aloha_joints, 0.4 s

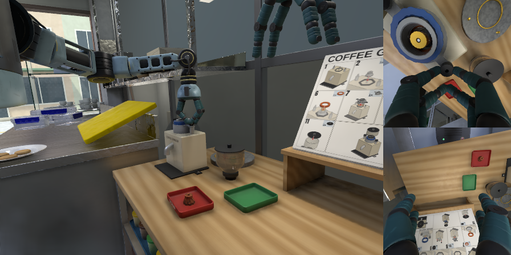R joints 98 12 -74 57 -93 109 136, 564 -79 389, 0 0 -100, 0 100 0, 112, tips 19 -66 131, 19 66 131, -19 66 131, -19 -66 131. L joints 69 55 -66 78 -98 94 -11, 530 351 203, -4 -7 -100, 85 -52 0, 17, tips 19 16 130, 19 -17 131, -19 -5 127, -19 5 127. Torso joints 738. Base. Camera 256 -387 324, 35 92 -18, 93 -36 -6
[1.198, 0.958, -1.149, 1.359, -1.719, 1.645, -0.192, 0.16, 0.019, 0.016, 0.130, 0.019, -0.017, 0.131, -0.019, -0.005, 0.127, -0.019, 0.005, 0.127, 1.717, 0.206, -1.296, 0.993, -1.618, 1.904, 2.370, 1.00, 0.019, -0.066, 0.131, 0.019, 0.066, 0.131, -0.019, 0.066, 0.131, -0.019, -0.066, 0.131, 0.738, 0.000, 0.000, 0.000]

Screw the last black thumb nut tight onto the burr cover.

[1.221, 0.966, -1.185, 1.361, -1.731, 1.679, -0.895, 0.02, 0.018, -0.005, 0.120, 0.019, 0.017, 0.112, -0.019, 0.017, 0.114, -0.019, -0.015, 0.114, 1.717, 0.204, -1.296, 0.991, -1.619, 1.903, 2.369, 1.00, 0.019, -0.066, 0.131, 0.019, 0.066, 0.131, -0.019, 0.066, 0.131, -0.019, -0.066, 0.131, 0.738, 0.000, 0.000, 0.000]
